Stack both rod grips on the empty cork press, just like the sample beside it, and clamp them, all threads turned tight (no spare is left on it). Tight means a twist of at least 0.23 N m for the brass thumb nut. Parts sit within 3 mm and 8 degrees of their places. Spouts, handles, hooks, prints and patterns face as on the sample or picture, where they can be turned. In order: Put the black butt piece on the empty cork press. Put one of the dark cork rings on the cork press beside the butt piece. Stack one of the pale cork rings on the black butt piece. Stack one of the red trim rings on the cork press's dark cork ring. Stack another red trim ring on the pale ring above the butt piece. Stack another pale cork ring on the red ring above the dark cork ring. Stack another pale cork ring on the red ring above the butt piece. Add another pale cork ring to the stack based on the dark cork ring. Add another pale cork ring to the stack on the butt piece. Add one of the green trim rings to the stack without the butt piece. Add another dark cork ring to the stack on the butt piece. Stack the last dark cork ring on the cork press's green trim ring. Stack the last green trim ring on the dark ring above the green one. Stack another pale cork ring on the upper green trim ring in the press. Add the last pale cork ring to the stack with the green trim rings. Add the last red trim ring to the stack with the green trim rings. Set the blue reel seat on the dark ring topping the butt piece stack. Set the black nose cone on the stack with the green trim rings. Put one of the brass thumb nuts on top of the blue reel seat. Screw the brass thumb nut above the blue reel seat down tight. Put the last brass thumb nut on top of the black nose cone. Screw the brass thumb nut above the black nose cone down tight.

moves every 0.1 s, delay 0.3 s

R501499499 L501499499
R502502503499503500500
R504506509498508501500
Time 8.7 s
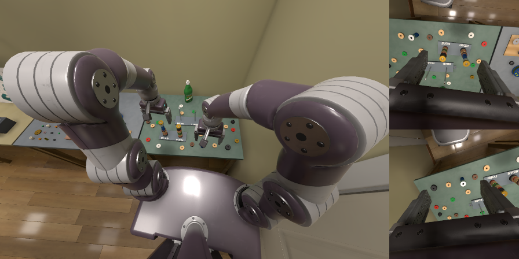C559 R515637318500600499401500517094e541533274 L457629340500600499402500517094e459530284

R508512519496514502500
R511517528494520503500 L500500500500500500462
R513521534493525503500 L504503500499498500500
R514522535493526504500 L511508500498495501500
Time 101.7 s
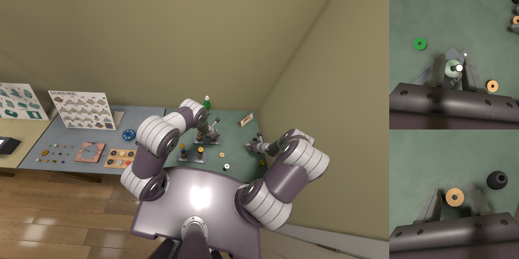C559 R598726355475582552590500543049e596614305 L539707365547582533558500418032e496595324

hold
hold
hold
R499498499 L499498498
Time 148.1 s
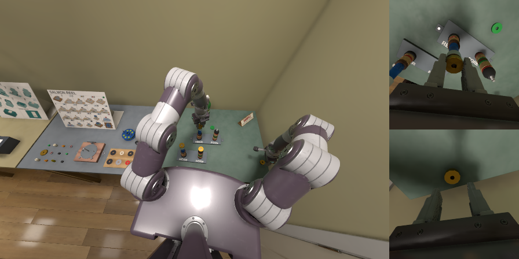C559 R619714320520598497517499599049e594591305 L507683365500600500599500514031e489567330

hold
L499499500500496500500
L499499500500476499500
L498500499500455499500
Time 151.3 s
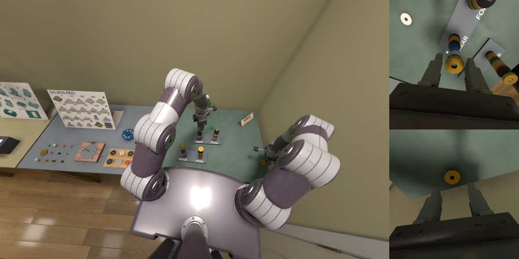C559 R619715320520598497517499599049e594591305 L508683365500600500545500411043e489568330

L499499499
L499499499500500500497
hold
hold
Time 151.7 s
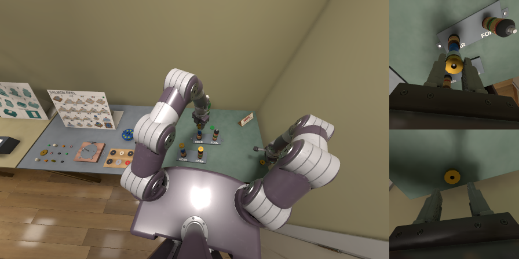C559 R619715320520598497517499599049e594591305 L508683366500600500577500436032e489568330

L499499499500524500500
L499499499500547500500
L499499499500557500500
L498499499501557500500
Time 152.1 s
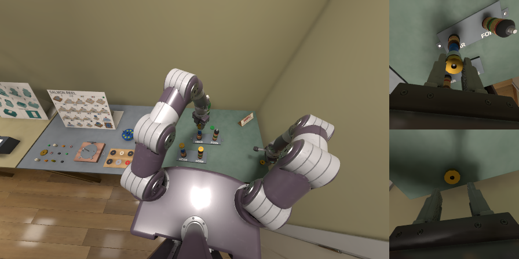C559 R619715320520598497517499599049e594591305 L508683365500600500569500428031e489568330

L498499499501557500500
L498499499500558500500
L498499499500558501500
L498499500501558501500
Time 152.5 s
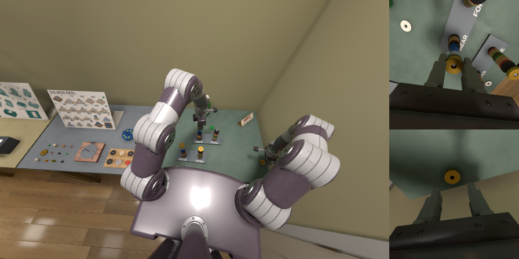C559 R619715320520598497517499599049e594591305 L508683365500600500493500400031e489568330

L498499500501557500500
L498499500500557500500
L498499500500558501500
L498499501501558500500
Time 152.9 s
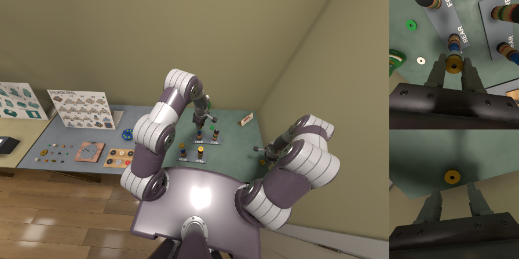C559 R619714320520598497517499599049e594591305 L508683365500600500421500438031e489568330

L499499501501557500500
L499499501501557501500
L499499501501557501500
L499499501501558500500
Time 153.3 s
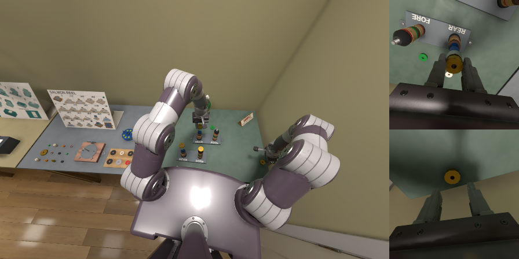C559 R619714320520598497517499599049e594591306 L507683365500600500401500517031e489568330

L499499501501558500500
L500499501501557500500
L500499501501557500500
L500499501501557500500
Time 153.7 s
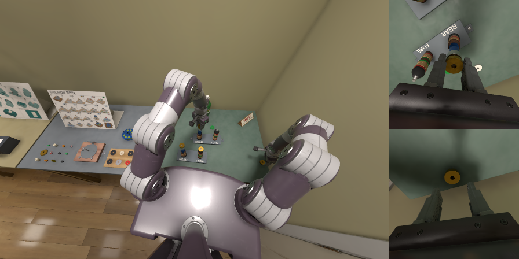C559 R619714320520598497517499599049e594591305 L507683365500600499447501585031e489568330

L500499500501557500500
L500499500501557500500
L500499500501558500500
L500499500501558500500
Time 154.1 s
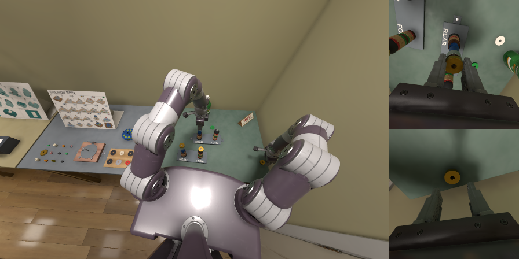C559 R619714320520598497517499599049e594591305 L507683365500600499527501596031e489568330

L500499500501558500500
L500499499501558500500
L500500499501557500500
L500500499501553500512
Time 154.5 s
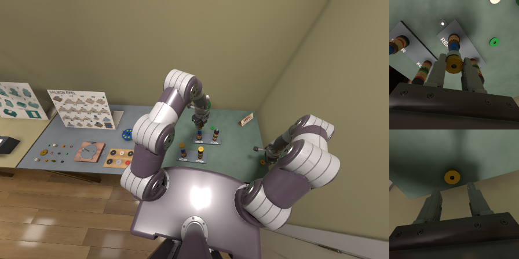C559 R619714320520598497517499599049e594591305 L507683366500600499590501544031e489569329

L500499499500535500500
L499499499
hold
L498500499501496499500
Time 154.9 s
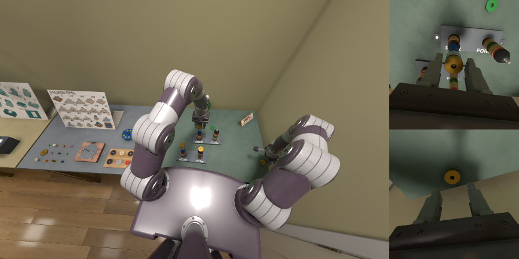C559 R619715320520598497517499599049e594591305 L508683366499600500597500476043e489569329

L498499499501477499500
L498499499500456500500
L499499499499444500500
L499500499500442499500
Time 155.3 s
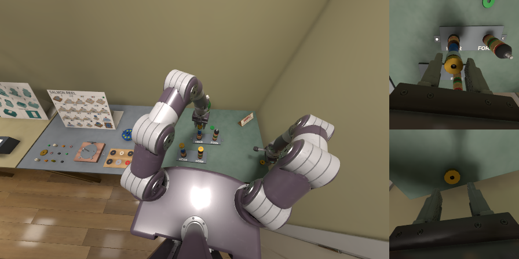C559 R619715320520598497517499599049e594591305 L507683365500600500599500486043e489568329

L499500499500442499500
L498499499500442500500
L498499499500443500500
L499499498500443500500
